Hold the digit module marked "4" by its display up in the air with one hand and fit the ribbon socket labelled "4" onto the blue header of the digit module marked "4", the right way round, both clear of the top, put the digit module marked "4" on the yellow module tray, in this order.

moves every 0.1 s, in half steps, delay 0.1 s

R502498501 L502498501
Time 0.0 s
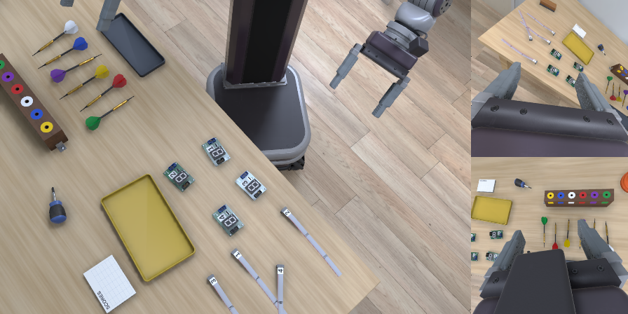C567 R435699409462574445420504560094e476590446 L575692360451561438414478546094e603597429

R502502501 L502504501
R502514501e500516500 L502514501e500516500
R502528501e502530501 L502528501e502530501
R502540501e498542499 L502542501e501542498
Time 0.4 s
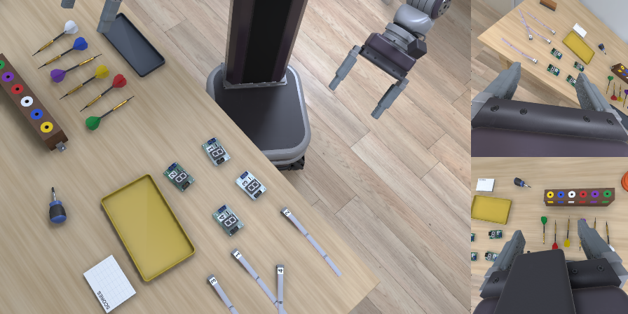C567 R435703409462574445420504560094e476593446 L575696360451561438414478546094e603600429

R502550501e491550498 L503552500e501550493
R502550501e494550498 L502552501e501550496
R500544500e498546499 L502544501e500546500
R502542501e503544500 L502540501e499544502
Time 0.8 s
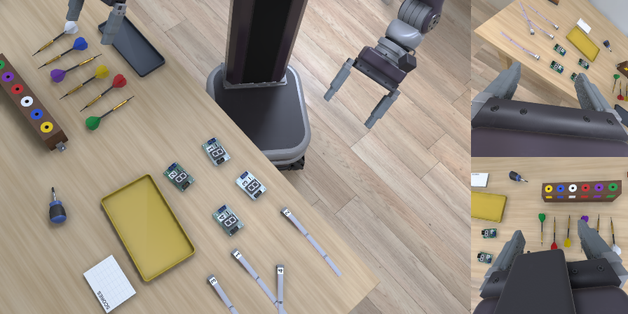C567 R435712409462574445420504560094e474601446 L575706360451561438414478546094e603608428

R502542501e503544500 L502542501e499544502
R503544500e500546500 L502546501e500546500
R503544500e500546500 L502544501e500546500
R502542501e502544501 L502542501e502544501
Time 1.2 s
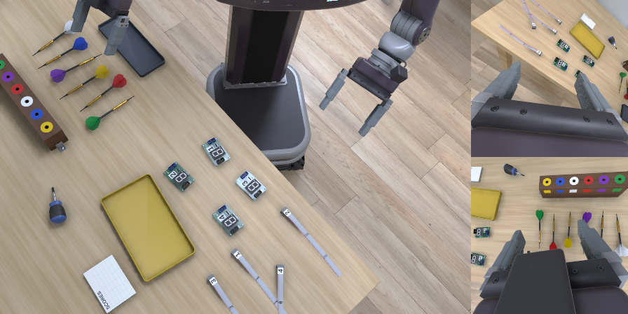C567 R435723409462574445420504560094e474613446 L575717360451561438414478546094e603620428

R500536503e506538502 L502536501e499540504
R502526501e510532503 L502528501e499532507
R502512501 L502512501e499518507
R502502501 Le499506502
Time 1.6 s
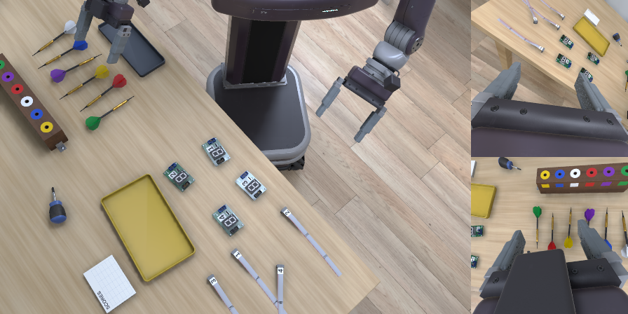C567 R435729409462574445420504560094e476619446 L575722360451561438414478546094e603626429

hold
hold
hold
hold
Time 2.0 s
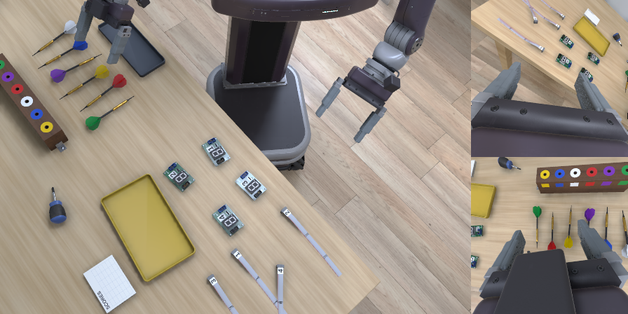C567 R435729409462574445420504560094e476620446 L575722360451561438414478546094e603627429

R500500497 L502500501
R491502488503498500500
R481506472506496499500
R470510454507494501500
R465514432508494499500
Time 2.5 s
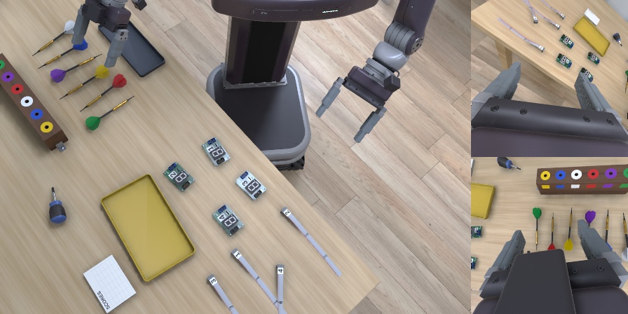C567 R433730406463575446419503559094e475620444 L575722360451561438414478546094e603627429

R463516405510492500500
R467516377510490500500
R482518348510490500500
R507520323510490500500
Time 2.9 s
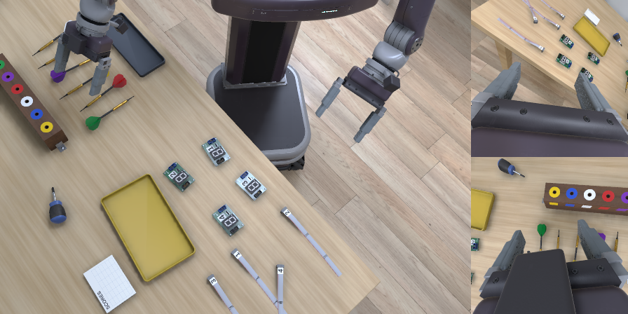C567 R424735383467580450415498553094e469627426 L575722360451561438414478546094e603627429

R541522298508490499500
R581522289505490497500
R625522283504488495500
R666524295504486495500
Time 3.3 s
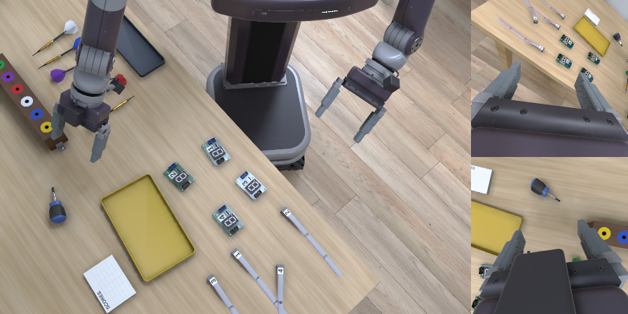C567 R435741339472584454412496547094e478639399 L575722360451561438414478546094e603627429

R705524313502482494500
R733520339501476496500
R754518367501472496500
R756516401501470496500
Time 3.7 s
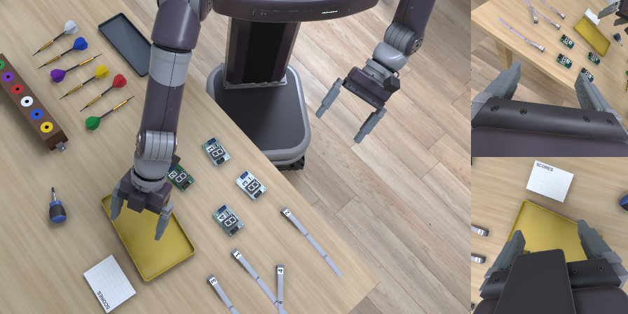C567 R472746305479586454407497537094e495652384 L575723360451561438414478546094e603627430

R750514434500468497500
R729512464498468496500
R696510486498472496500
R651506502500478497500
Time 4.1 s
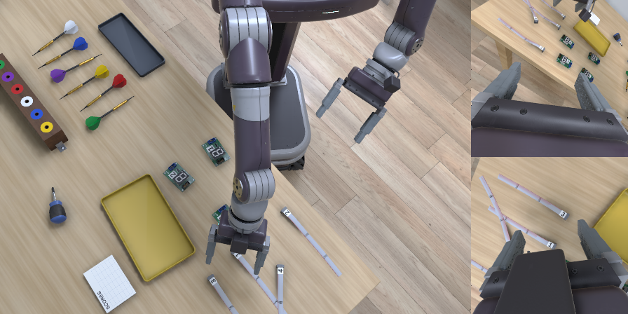C567 R528750288492587452401498514094e525669378 L575723360451561438414478546094e603627430

R608504508500484497500
R563502507500490497500
R525500504
hold
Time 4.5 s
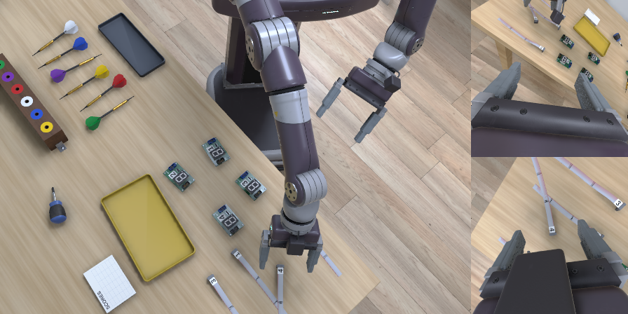C567 R548751289497588452400499505094e532673378 L575723360451561438414478546094e603627430

hold
hold
hold
R499496504
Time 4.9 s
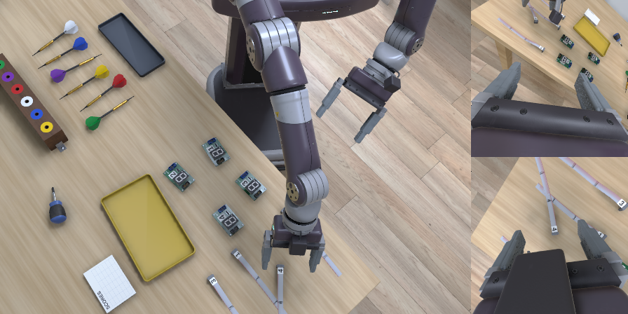C567 R548751289498588452400500504094e532673378 L575723360451561438414478546094e603627430

hold
hold
R498498503
hold
R498498503500500500460
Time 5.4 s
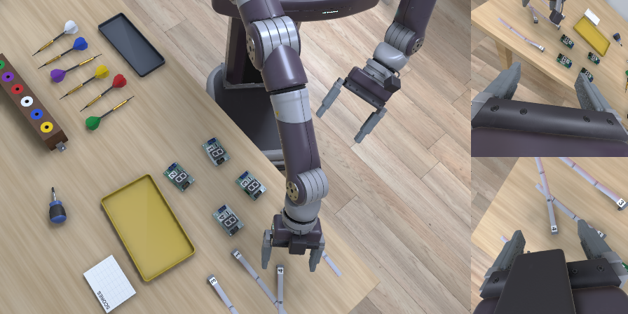C567 R547751289498588452400500504094e532672378 L575723360451561438414478546094e603627430

R498502506500500500460
R495510506500498500460
R494522508
R493532509498498499500
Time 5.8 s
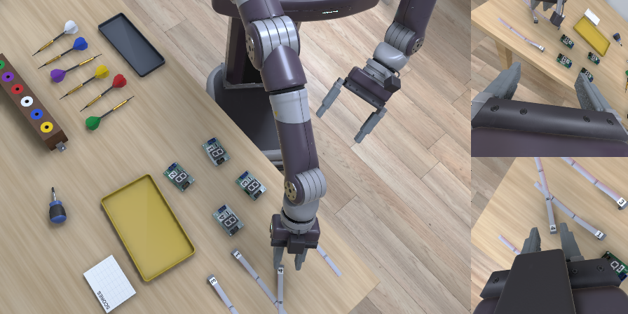C567 R547753290498588452400500503036e531672379 L575723360451561438414478546094e603627430

R494536508
R496536505500498500500
R499536504
R499534504500500500491
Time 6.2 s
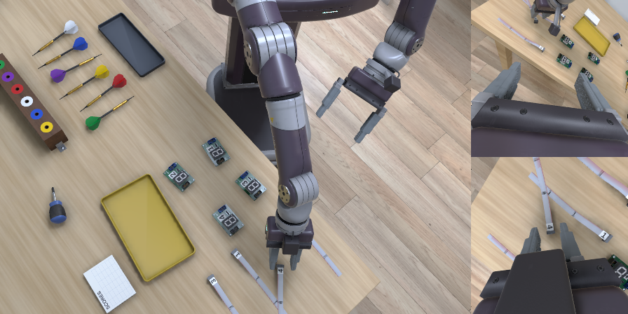C567 R546761291499588452400500502036e531676378 L575723360451561438414478546094e603627430

R499528504
R499518502
R499510502
R499508502
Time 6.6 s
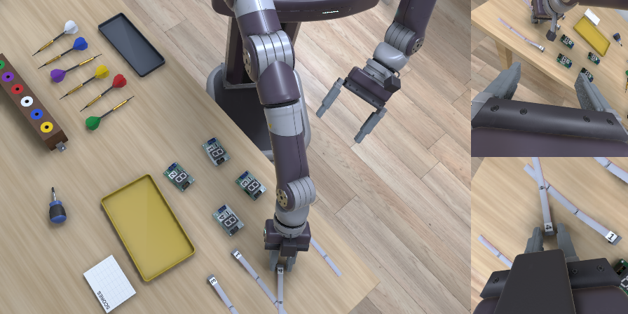C567 R546767291499588452400500502027e531682378 L575723360451561438414478546094e603627430

hold
R500500503
hold
hold
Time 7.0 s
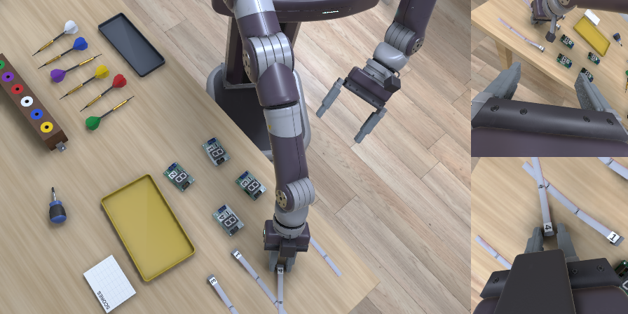C567 R546768291499588452400500502027e531683378 L575723360451561438414478546094e603627430

hold
R499500502
R499502502
R499498502
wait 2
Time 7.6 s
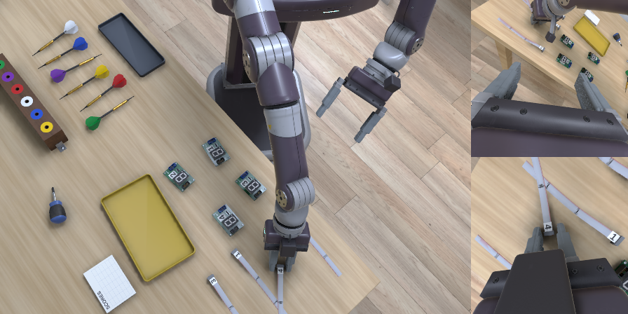C567 R546768291499588452400500502027e531683378 L575723360451561438414478546094e603627429

hold
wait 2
R501496498
R501496496498500499472
hold
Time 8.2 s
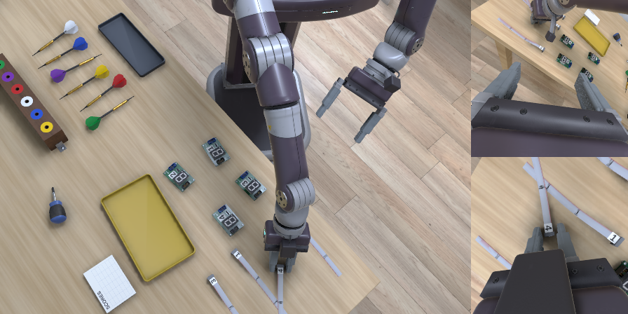C567 R546767290499587451400500502015e531684378 L575723360451561438414478546094e603627430

hold
hold
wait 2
R501478506
R500454510
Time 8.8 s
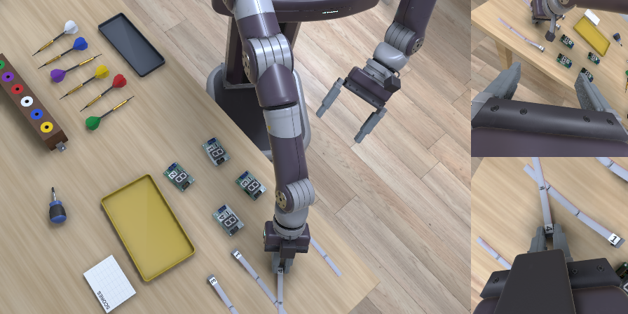C567 R546767290499587451400500502016e531684378 L575723360451561438414478546094e603627430

R497422520500498500500
R494402533502494501500
R493394545504486501500
R492402555504476501500
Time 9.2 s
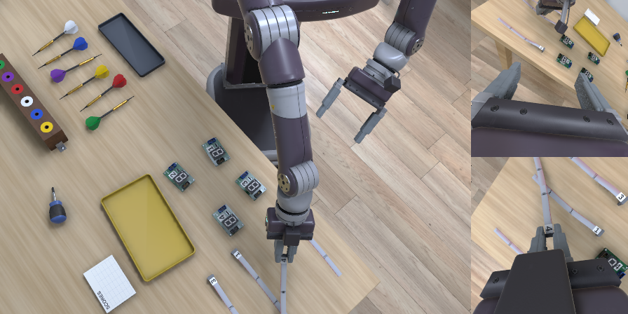C567 R546750295501587451400500499016e530667380 L575723360451561438414477546094e603627429

R489416565504468501500
R488426574504462501500
R485440580503458500500
R485454584501456498500
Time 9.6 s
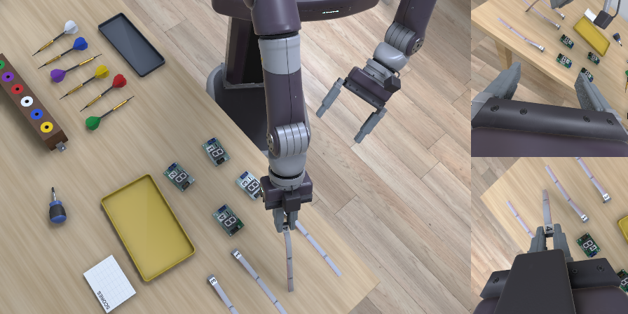C567 R543732311514588454404500471016e523639392 L575723360451561438414477546094e603627429

R483470593500458500500
R481484599498460499500
R475504603498466499500
R474522604498474499500
